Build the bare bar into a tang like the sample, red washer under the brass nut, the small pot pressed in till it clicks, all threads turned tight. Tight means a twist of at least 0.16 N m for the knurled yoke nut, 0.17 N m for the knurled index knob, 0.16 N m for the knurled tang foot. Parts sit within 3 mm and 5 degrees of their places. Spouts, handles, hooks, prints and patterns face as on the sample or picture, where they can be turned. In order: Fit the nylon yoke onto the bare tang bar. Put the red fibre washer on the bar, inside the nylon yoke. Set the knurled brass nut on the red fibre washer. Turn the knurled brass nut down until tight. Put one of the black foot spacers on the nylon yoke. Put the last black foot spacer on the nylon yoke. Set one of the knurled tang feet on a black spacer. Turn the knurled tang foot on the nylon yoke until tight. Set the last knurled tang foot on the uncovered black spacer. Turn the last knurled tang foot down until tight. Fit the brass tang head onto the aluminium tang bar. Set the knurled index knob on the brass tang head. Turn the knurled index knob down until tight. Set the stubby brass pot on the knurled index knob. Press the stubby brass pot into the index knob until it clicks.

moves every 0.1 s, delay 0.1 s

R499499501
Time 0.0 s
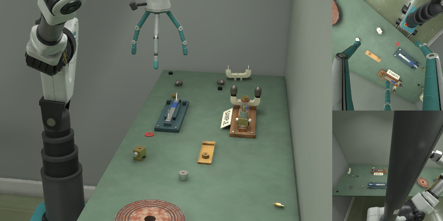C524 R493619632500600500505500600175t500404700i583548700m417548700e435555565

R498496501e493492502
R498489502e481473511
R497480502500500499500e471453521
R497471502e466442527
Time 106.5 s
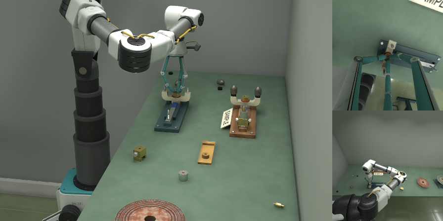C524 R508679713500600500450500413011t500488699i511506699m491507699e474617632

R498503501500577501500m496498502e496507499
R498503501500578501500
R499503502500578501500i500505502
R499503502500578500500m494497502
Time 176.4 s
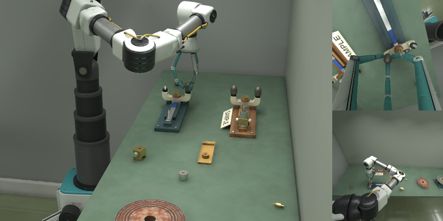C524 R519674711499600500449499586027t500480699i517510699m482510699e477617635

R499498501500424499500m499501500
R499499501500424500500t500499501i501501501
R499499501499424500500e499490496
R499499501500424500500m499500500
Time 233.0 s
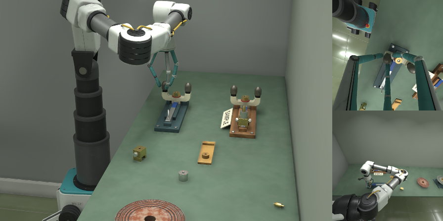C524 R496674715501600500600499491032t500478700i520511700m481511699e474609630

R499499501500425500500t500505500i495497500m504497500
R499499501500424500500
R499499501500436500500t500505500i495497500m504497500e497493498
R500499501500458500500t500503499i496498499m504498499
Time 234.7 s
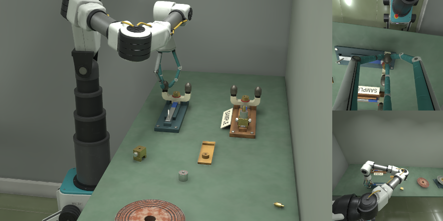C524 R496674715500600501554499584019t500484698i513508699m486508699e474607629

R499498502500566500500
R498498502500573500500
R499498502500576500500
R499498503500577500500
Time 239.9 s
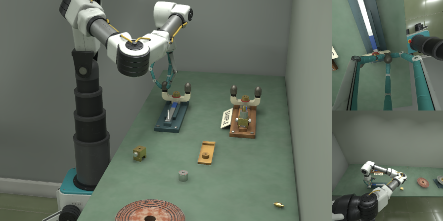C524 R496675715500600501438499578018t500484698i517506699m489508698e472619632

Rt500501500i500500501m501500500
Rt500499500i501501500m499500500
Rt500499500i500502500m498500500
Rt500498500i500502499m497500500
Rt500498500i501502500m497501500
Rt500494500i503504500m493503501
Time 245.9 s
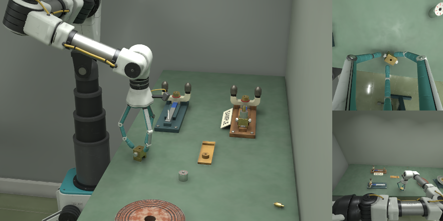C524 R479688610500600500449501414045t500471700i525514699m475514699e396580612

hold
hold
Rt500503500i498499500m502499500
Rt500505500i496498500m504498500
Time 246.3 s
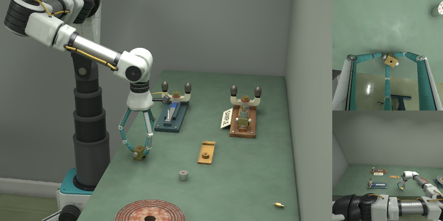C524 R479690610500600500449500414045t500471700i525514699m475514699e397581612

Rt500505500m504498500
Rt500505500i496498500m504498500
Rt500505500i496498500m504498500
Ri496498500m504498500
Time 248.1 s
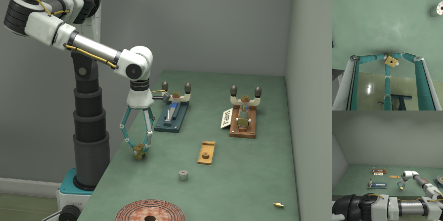C524 R479688611500600500447500415027t500482698i518510699m482510699e396581612

R520475548500529501500t500514496i479489492m520490492
R523476555500533501500t500516495i477487491m523488491
R524478558500535501500
R525478559500535501500t500514496
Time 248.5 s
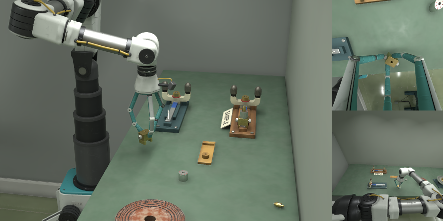C524 R486679627500600500423500436026t500483698i518511699m483510699e403584610

R525478560500536501500
R525478560500536501500
R525478560500536501500
R524480559499536501500
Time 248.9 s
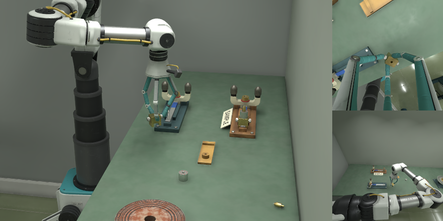C524 R494673646499600500405499470026t500483698i518510699m483510699e417592609

R523483556499535501500
R520491549499530501500
R515499539500523500500i476488491m523489491
R509505525500515500500e521508504
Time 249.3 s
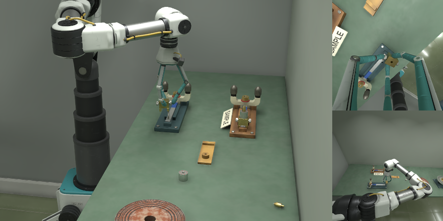C524 R501669661498600500400498503026t500483698i518510699m483510699e430598610

R504507513
R501505505
hold
hold
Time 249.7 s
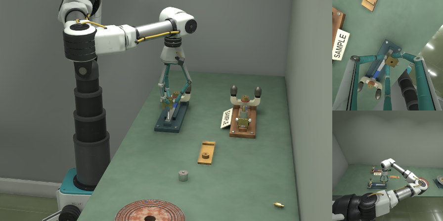C524 R503671667498600500401498516026t500483698i518511699m483510699e436601611

hold
hold
R500499502500499501500
R501501503500499504500
R501502504500498505500
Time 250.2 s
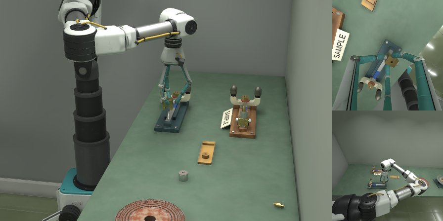C524 R503672667497600500401497515026t500483698i518511699m483510699e436601611

R501504503
R500505502
R499505501
R499505501
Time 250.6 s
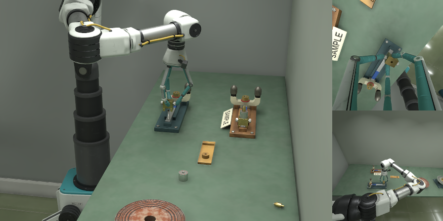C524 R503673667493600500401493514026t500483698i518511699m483510699e439602612

R499505501t500513496i475488490m524489491
R499506501
R499506501
R499506501
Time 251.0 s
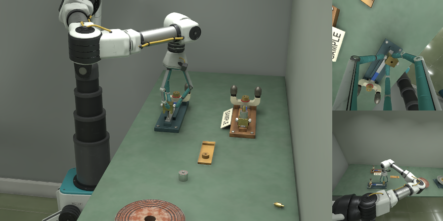C524 R503676667493600500401493514026t500483698i518511699m483510699e439603612

R499506501
R499505502
R499505502
R499505502
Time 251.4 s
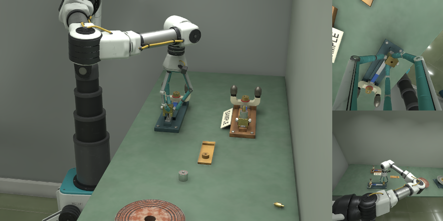C524 R503678667493600500401493514026t500483698i518511699m483510699e439603612

R499506501
R499506501
R499506501
R499506501
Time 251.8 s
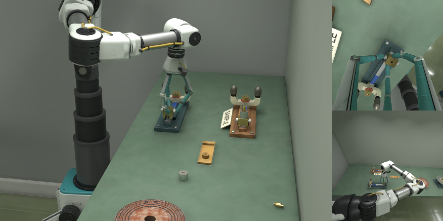C524 R503681667493600500401493514026t500483698i518511699m483510699e439604612

R499505501m525490491
R499505501
R499505501
R499506502
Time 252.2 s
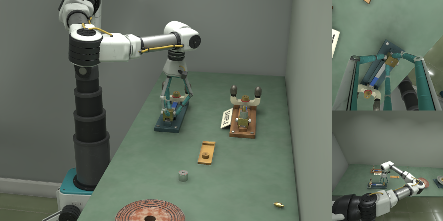C524 R503683667493600500401493514026t500483698i518511699m483510699e439605612

R499506502
R499504502
R499502501
R499498501
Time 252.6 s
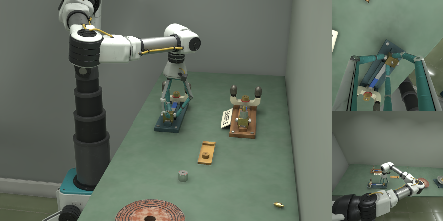C524 R503685667493600500401493514026t500483698i518511699m483510699e439605612

hold
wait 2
Rt500512497i474489489m525490490
hold
hold
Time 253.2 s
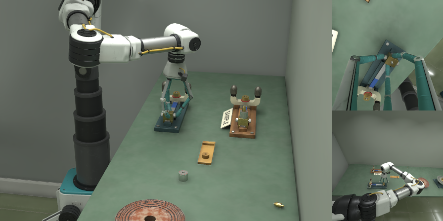C524 R503685667493600500401493514026t500483698i518511699m483510699e439605613

hold
R499500501t500511497i478491492m522492492
Rt500504499i491496497m509496497
Rt500499500i501500500m499500500
Rt500499500i501500500
Rt500498500i501501500m499501500
Rt500498500i501501500m499501500
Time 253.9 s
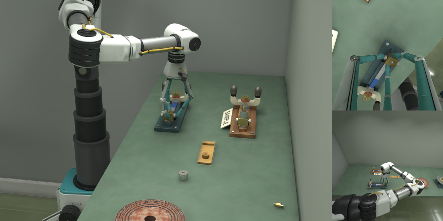C524 R503685667493600500401493514030t500481698i520512699m481511699e439605612

Rt500496500i503502500m497502500
Rm497502500
R499499502t500497500i501501500m498501500
Rt500497500i501500500
Rt500497501
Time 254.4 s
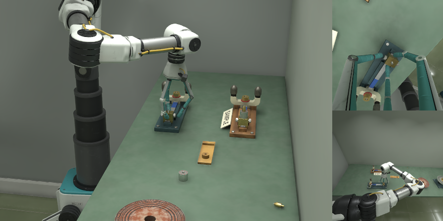C524 R503685667493600500401493514038t500476698i522514699m477513699e439605613

Rm499501501
hold
Rt500499500
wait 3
R499491501
R499481501
R499466501
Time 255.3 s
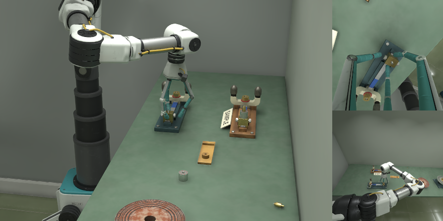C524 R503685668493600500401493514041t500473699i523513699m476514700e439605613

R499455501
R499447501
R499445501
R499452501
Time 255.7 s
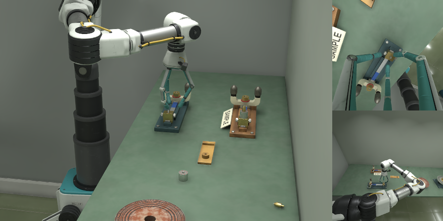C524 R503673667494600500401494514041t500473699i523513699m476514700e439603612

R499462501
R499476501
hold
hold
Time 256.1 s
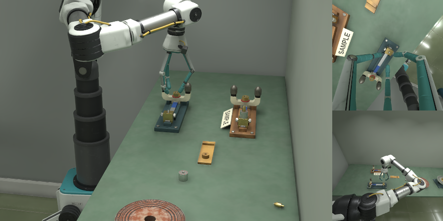C524 R503660667494600500401494514042t500473699i523513699m476514700e440600612

hold
hold
R499499502
B501495500
B502486500
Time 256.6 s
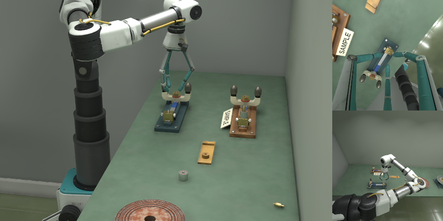C524 R503659667493600500401493514042t500473699i523513699m476514700e440600612

B503475500
B504464500
B505455500
B506449500
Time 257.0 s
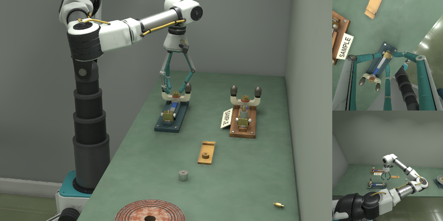C524 R504659660493600500401493514042t500473699i523513699m476514700e440600603

B507444500
B508440499
B508438499
B508438500
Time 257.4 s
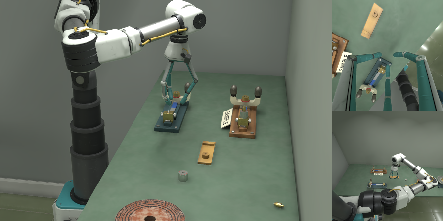C524 R506659635493600500401493514042t500473699i523513699m476514700e442600580

B507439500
B507441500
B506446500
B506453500
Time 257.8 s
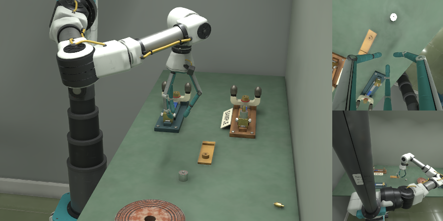C524 R507659609493600500401493514042t500473699i523513699m476514700e444600554

B505461500
B504470500
B502479500
B501490499
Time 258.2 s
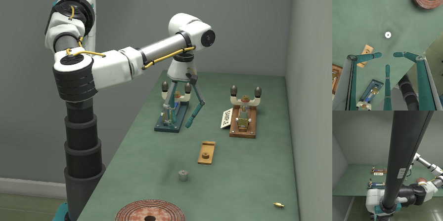C524 R508659591493600501401493514042t500473699i523513699m476514700e446600537

hold
hold
hold
hold
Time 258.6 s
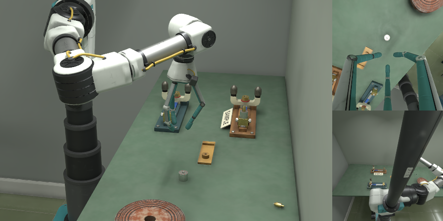C524 R508659590493600500401493514041t500473699i523513699m476514700e447601535

hold
hold
hold
hold
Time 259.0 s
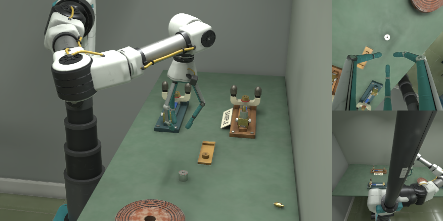C524 R508659589493600500401493514041t500473699i523513699m476514700e445600534

hold
R500503499500495500500m501499500
R500508496501488499500t500502500i497498500m504497499
R502518491501476498500t500508498i491494498m511493497
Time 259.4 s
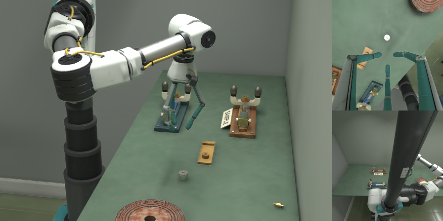C524 R508659589493600500401493513041t500473699i523513699m476514700e445600534

R503527486502465497500t500502500i498499500m503498499
R504535482502455497500t500498501i503502501m497502501
R505539480502450496500
R505541479501448496500
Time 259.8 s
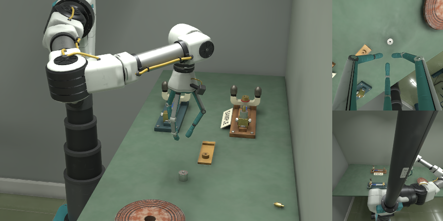C524 R510667585495600500402495481033t500476699i520511699m481511699e442601533

R504540480500450496500
R503536484500458497500
R502531488500469498500
R501522494500481498500
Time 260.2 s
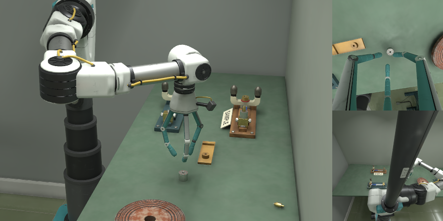C524 R512680578499600500426499433038t500474700i522513699m478512700e437601532

R500515498
hold
hold
hold
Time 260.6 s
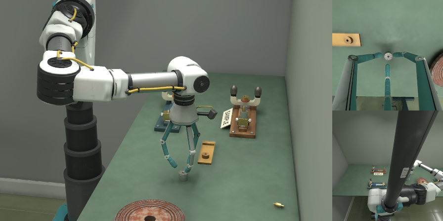C524 R512686576500600500438500422038t500474700i522513699m478512700e436602532

hold
hold
R499502501
R499507500
R499513500
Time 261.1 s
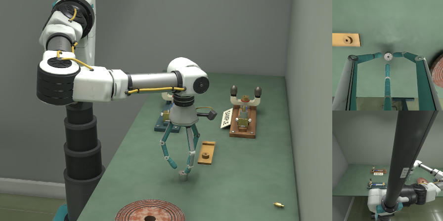C524 R512687576500600500438500422038t500474700i522513699m478512700e436602532

R499517500500500501500
R499516501
R499513501
hold
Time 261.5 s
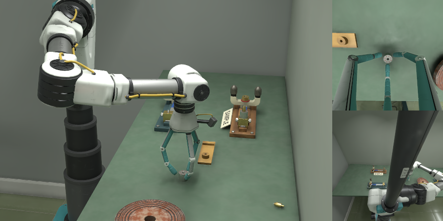C524 R512692576499600500438500422038t500474700i522513699m478512700e437603533

R499503501
hold
Rt500503500i498499500m503499500
Rt500505500i496498500m504498500
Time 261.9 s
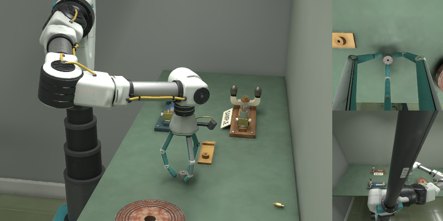C524 R512694576499600500438500422038t500474700i522513699m478512700e437604533

Rt500506500m504497500
Rt500505500i496498500m504497500
Rt500504500i496497500m503498500
Rt500504499i496497499m505498499
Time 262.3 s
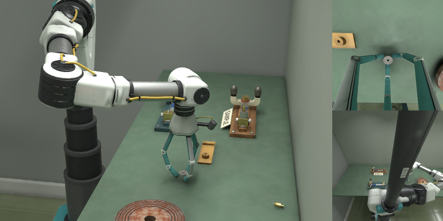C524 R512694576499600500438500422026t500481700i518510699m483509700e437604533

Rt500508497i489494496m511494496
Rt500514495i482490493m518490493
Ri482490493m518489493
Rt500513495i481489492m519489492
